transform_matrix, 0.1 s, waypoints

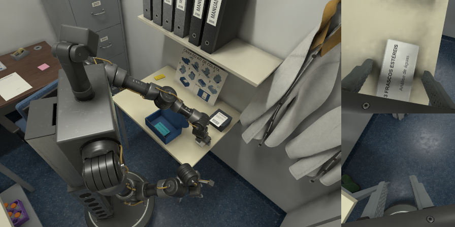R 455 -299 135, 39 -14 -91, -34 -94 0, 40. L 641 34 19, 36 19 -92, 47 -88 0, 87. Base. Camera 160 -554 1138, 23 59 -77, 95 -31 5
right matrix: 0.854 -0.341 0.392 0.455 -0.309 -0.940 -0.144 -0.299 0.418 0.002 -0.908 0.135; gripper: 0.040
left matrix: 0.809 0.467 0.357 0.641 0.428 -0.884 0.186 0.034 0.403 0.003 -0.915 0.019; gripper: 0.087
base: 0.000 0.000 0.000

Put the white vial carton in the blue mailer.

right matrix: 0.854 -0.341 0.392 0.455 -0.309 -0.940 -0.144 -0.298 0.418 0.002 -0.908 0.136
left matrix: 0.809 0.464 0.360 0.641 0.424 -0.886 0.187 0.033 0.406 0.001 -0.914 0.019; gripper: 0.045
